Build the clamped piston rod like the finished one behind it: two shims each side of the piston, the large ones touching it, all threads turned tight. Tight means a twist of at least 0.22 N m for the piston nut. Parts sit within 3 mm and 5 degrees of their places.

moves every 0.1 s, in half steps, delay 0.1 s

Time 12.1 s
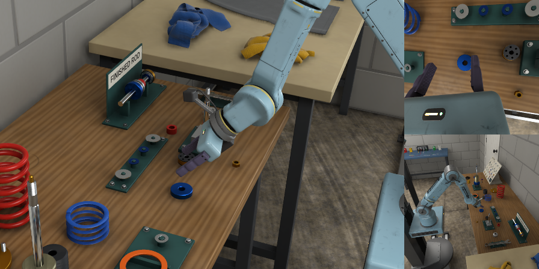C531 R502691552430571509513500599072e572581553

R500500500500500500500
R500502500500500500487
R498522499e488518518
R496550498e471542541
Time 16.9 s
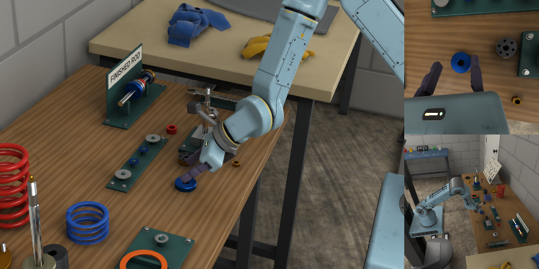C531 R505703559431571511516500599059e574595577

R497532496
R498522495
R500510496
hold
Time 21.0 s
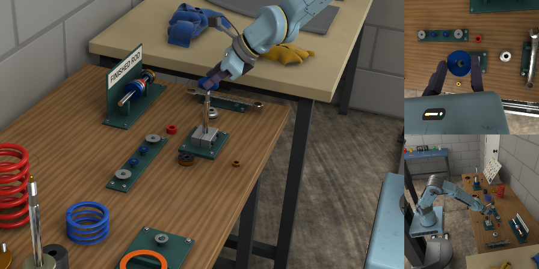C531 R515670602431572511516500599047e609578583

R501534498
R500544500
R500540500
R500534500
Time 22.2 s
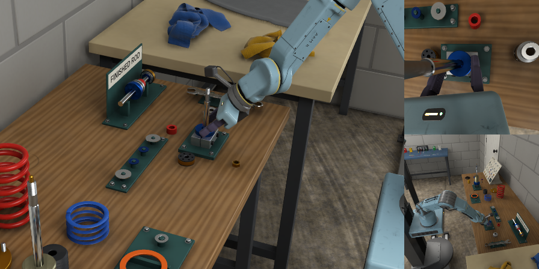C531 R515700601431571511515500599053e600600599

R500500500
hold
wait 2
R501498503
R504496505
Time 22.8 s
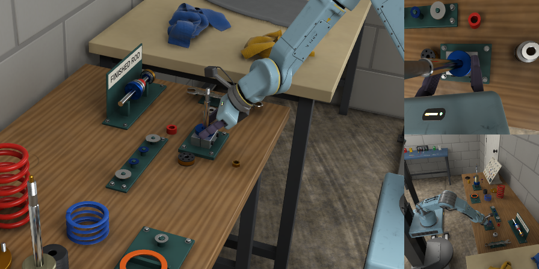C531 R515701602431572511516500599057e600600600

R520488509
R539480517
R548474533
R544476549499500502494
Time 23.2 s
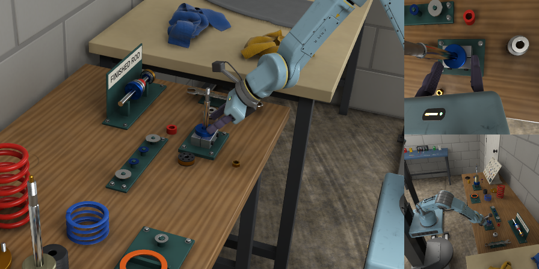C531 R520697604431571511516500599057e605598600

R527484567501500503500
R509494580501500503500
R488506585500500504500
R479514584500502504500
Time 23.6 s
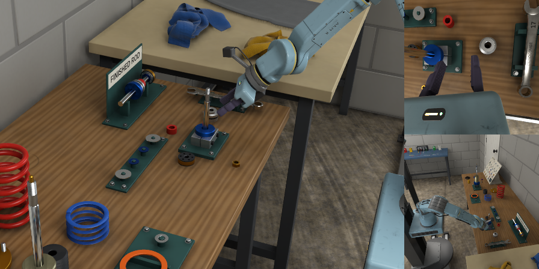C531 R525695620430570511515500599051e617600605

R482514570
R487510552501500503500
R495506529
hold
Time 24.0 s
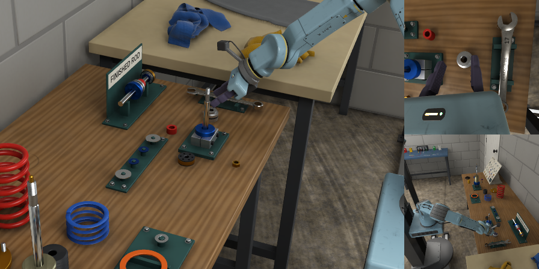C531 R521697634428568511516500599051e618609611

hold
hold
R494518499
R488536498
R487542495
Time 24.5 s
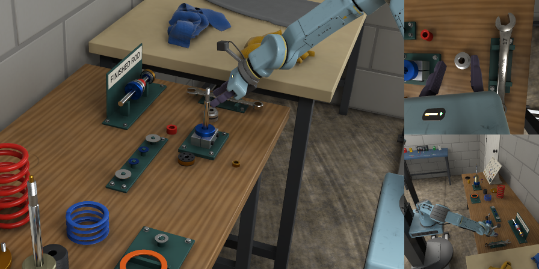C531 R521699634428568512516500599051e617611612

R492538493
R496532495
R497524496
R499510497
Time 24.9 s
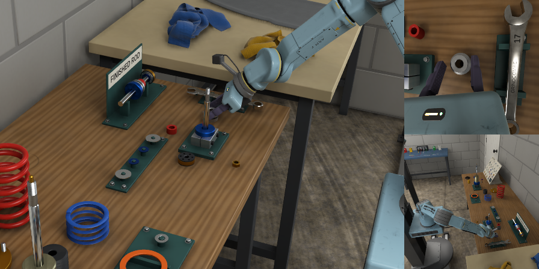C531 R518708633428568512516500599051e614618614

R501504498
hold
R500500500500500500460
R500500500500500500460
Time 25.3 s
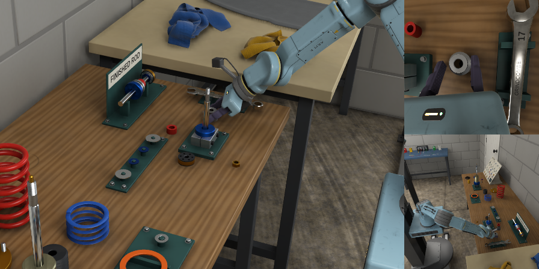C531 R519709633428568512516500599051e614619615

R500500500500500500460
R500500500500500500460
R500500500500500500490
R500500500500500500490
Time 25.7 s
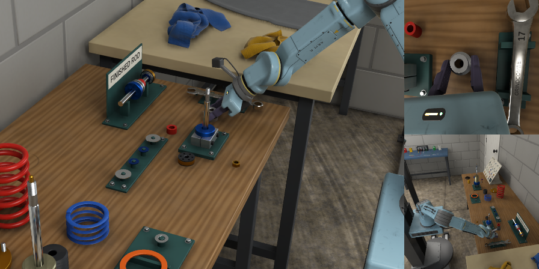C531 R519709633428568512516500599038e614619615

R500500500500500500490
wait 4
R499472497
R499442493
R498418483
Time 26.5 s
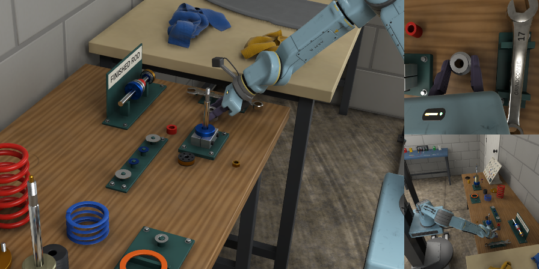C531 R518707632428568512516500599038e614617614

R497410473
R495404463
R493406455
R493414446
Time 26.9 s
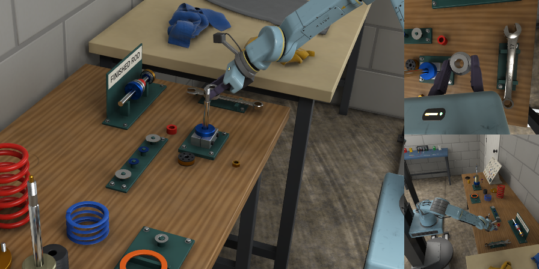C531 R518687627428568512516500599038e615600605

R493418437
R492436427
R490458424
R489480428
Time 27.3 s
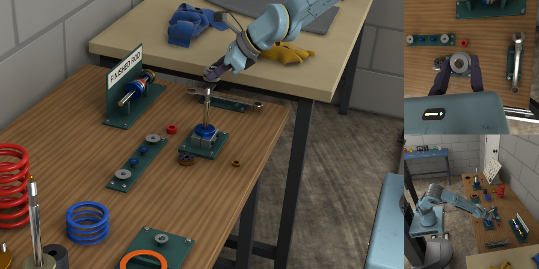C531 R516671613428568512516500599038e615585592

R492500441
R493506467
hold
hold
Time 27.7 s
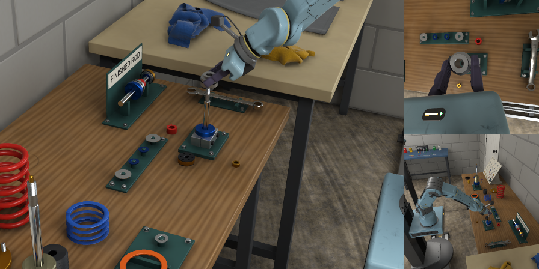C531 R514669601428568512516500599038e612580585

hold
R500504500
R500508500
R499514497
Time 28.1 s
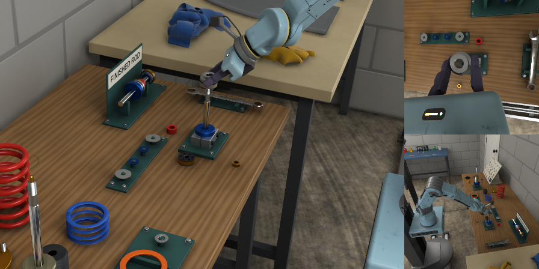C531 R515669601428568512516500599038e611580586

R498522495
R499536497
R500546500
R501540503
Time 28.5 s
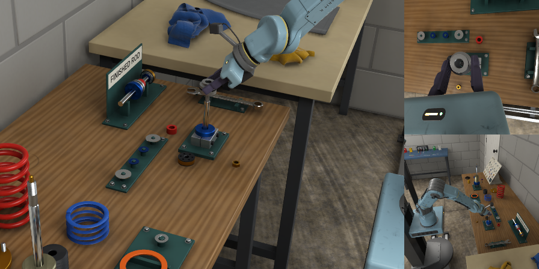C531 R514674600428568512516500599038e610583588

R502534501
R500544500
R499562502
R502568501
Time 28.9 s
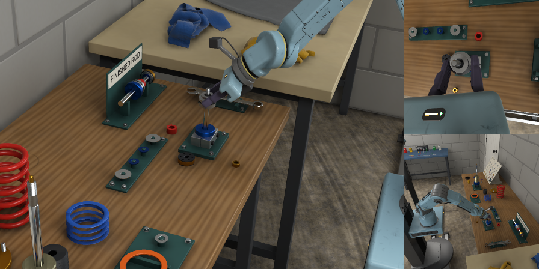C531 R514683600428568511516500599038e607590594

R502566501
R500546500
R499524502500500500511
hold
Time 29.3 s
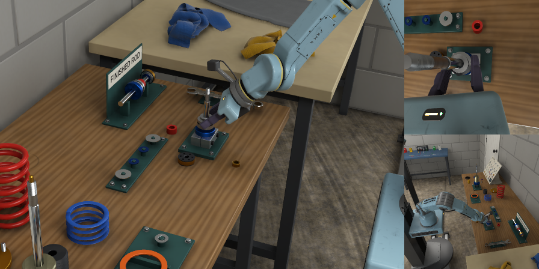C531 R514696600428568511516500599038e604600602

R502502501
R501500498
hold
hold
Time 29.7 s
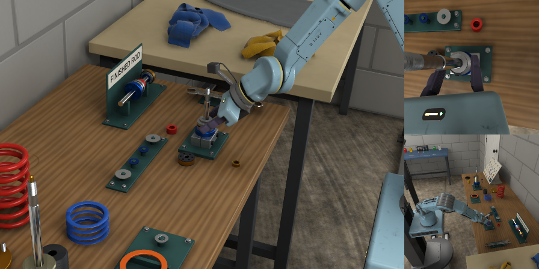C531 R514697601428568512516500599049e604601602

hold
R501500503
R504496505
R522486505
R539474508500498500500
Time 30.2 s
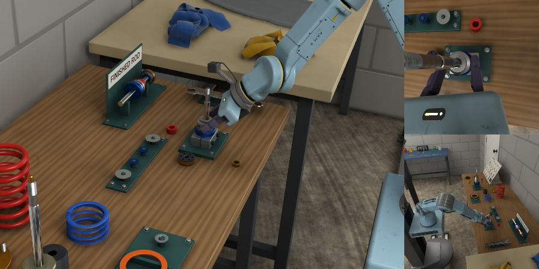C531 R515697601428568512516500599049e604601602

R542466523500488496500
R533464536502478492500
R512472545500470491500
R488480546499466493500
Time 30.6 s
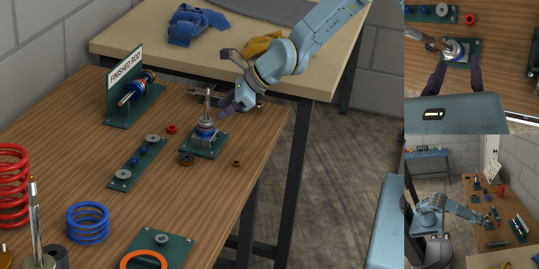C531 R523689608430571502501499600049e617596602

R474490543499466493500
R464496533500466496500
R456506522499466497500e478556531
R453512515499464497488e471566532
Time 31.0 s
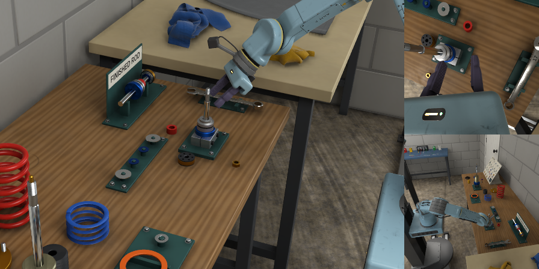C531 R517688615434574486479499598049e616602606

R453514506498466499500e463564525
R453514502497466501500
R453518499496466503500
R451520494495466504500
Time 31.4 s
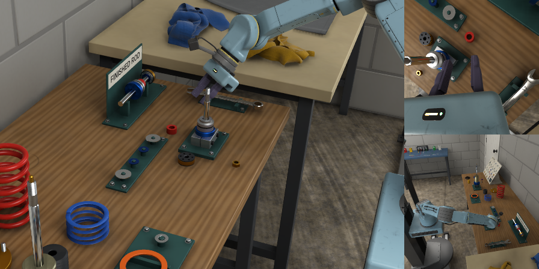C531 R506691617440574468453501588037e609616612

R450522486496468507500
R448524483495468509500
R454524484495474509500
R465520485496482507500
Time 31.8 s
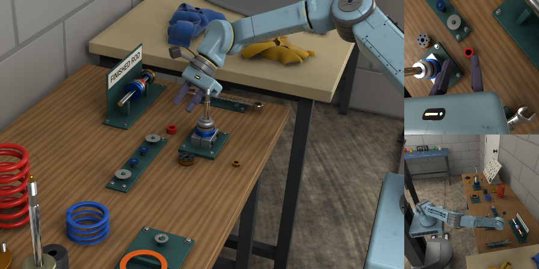C531 R495696614447569451433501574037e597631613

R481512489498490504500
hold
hold
hold
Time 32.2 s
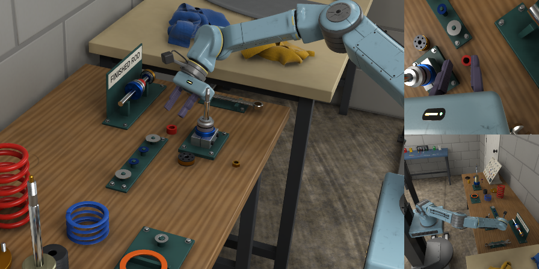C531 R492698612448567447428500570037e591638612

R497516496
R493534492
R494544490
R499540493e500530504
R503532495
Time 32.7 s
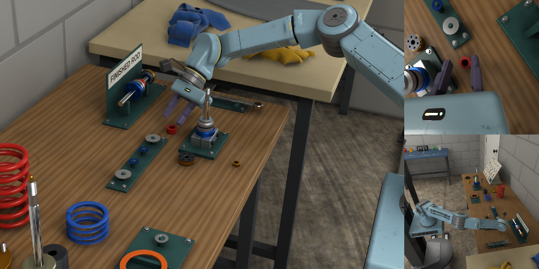C531 R491704611448567447428500570037e589641612

R502520496
R502510496
hold
hold
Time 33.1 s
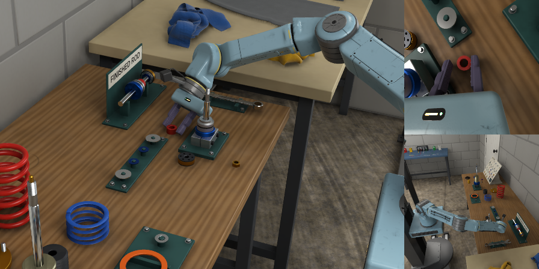C531 R491709610448567447428500570037e590645613

R500500500500500500463
hold
hold
hold
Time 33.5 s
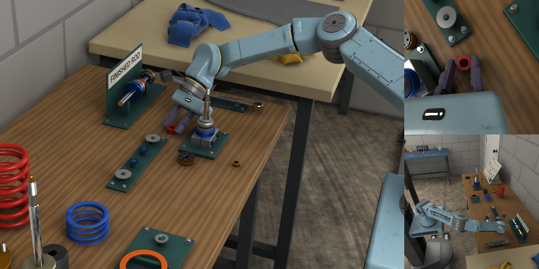C531 R491709610448567447428500570026e590645613

hold
hold
hold
hold
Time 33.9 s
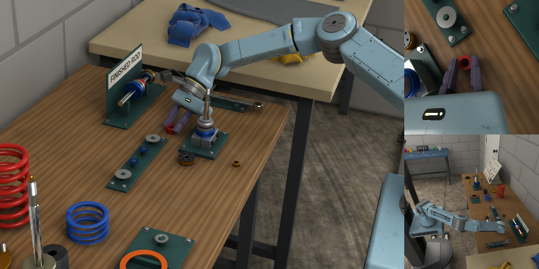C531 R491709610448567447428500570024e590645613

R504472502
R510442503
R520424504501506498500
R526422507503514495500
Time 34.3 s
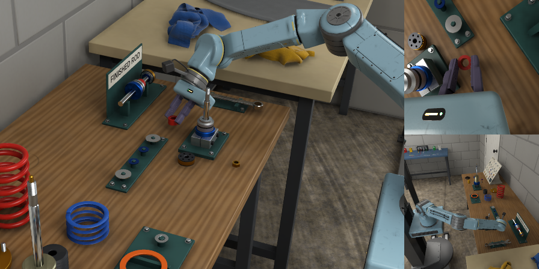C531 R493701610448567447429500570024e591640613

R529428509504522493500e545420497
R527444506504530493500
R523454504504534493500
R522454501504536493500
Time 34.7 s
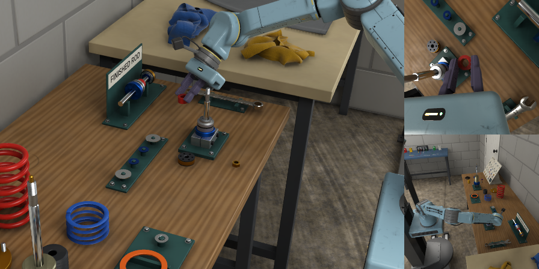C531 R499687612443571460443501582024e600623612

R522456498505536496500
R521460495503536499500
R519460490502536501500
R521462486502536501500
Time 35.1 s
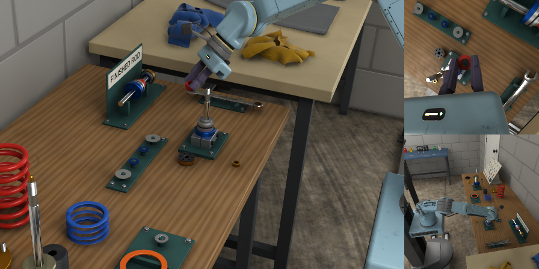C531 R503678611436574478468500595024e606605606

R522464480501536503500
R522470476501536507500
R527478467500536509500
R532484463500534509500
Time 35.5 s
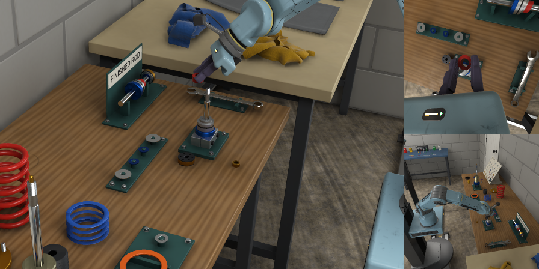C531 R508670606430571498496499600024e609589595

R530492466500528509500
R523500474499522506500
R515502485500512504500
hold
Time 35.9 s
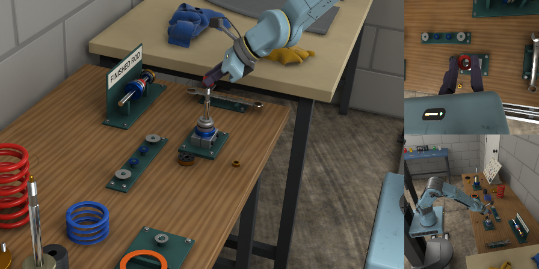C531 R514669599427568511515500599024e611580586

R500500500500500500500
hold
hold
R498504499
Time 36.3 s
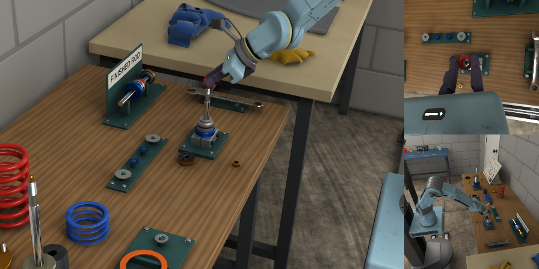C531 R515669599427567512516500599024e611580585

R498508499
R499514497
R497522496
R498536499
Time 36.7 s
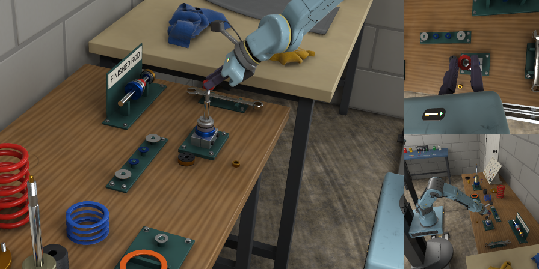C531 R514671599427567512516500599024e611581586

R500546500
R502540501e486524517
R500534500
R500548500
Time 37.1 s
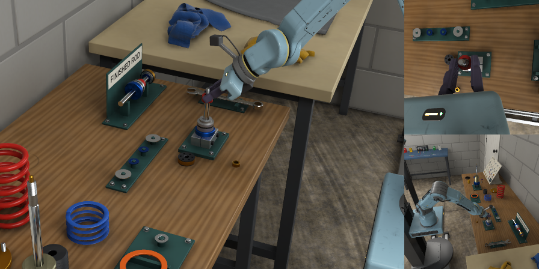C531 R514680599427567512516500599024e608586591

R499566502
R500552500
R500526500500500500511
hold
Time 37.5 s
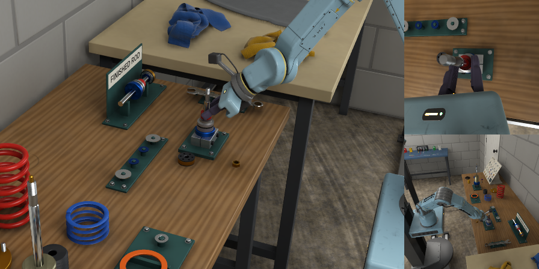C531 R514691599427567512516500599024e604594596

R500502500
hold
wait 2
R501498503
R505496503
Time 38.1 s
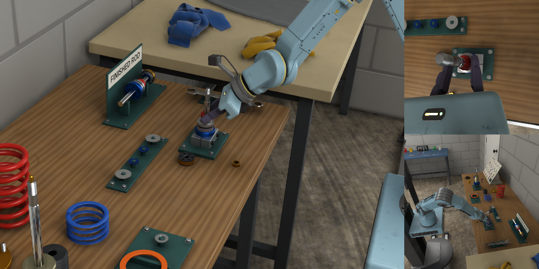C531 R514692599427567511516500599035e604595597

R523490492
R539486478
R532482458500502500500
R508484443
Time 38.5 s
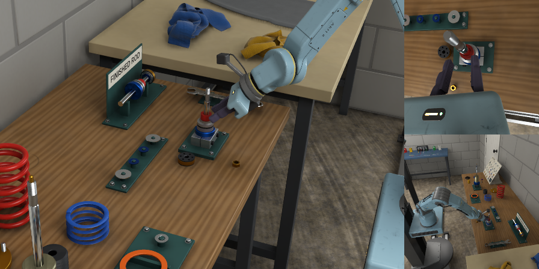C531 R520689596427567512516500599035e607592596

R467490439500504500500
R434500450500506500500e420492454
R409510462500506500500e405508457
R401516477500506500500e407522462
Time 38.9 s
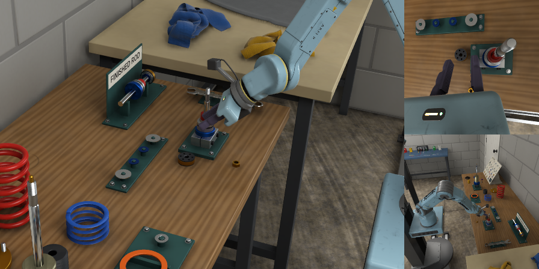C531 R511688584427567514519500598035e598588588

R395522492500506500500
R395524500500506500500
R409522503
R432518504502502501500
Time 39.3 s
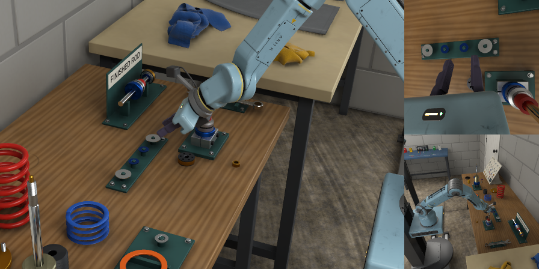C531 R488693582428567517523500597035e578594581

R465510506
R489504503
hold
hold
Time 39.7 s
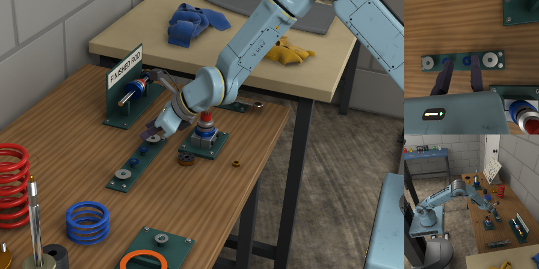C531 R481695583428567518524500597035e571599578

R495518502
R490536501
R491546500
R495540497
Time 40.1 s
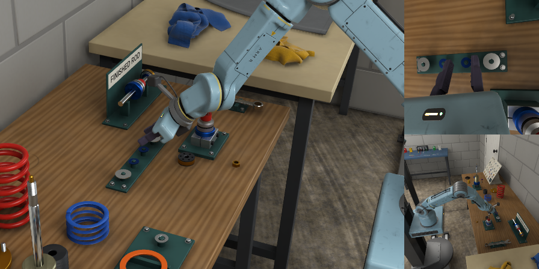C531 R480700583428567518524500597035e569602580

R496530498
R498522495
R500512496
hold
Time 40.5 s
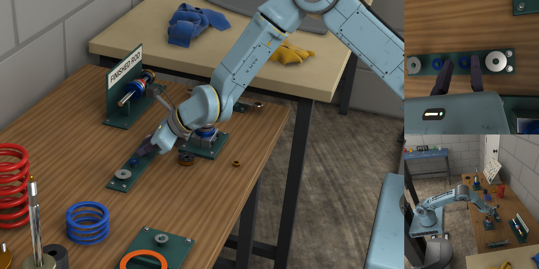C531 R479706582428567518524500597035e567608582

hold
R500498500500500500465
hold
R500500500
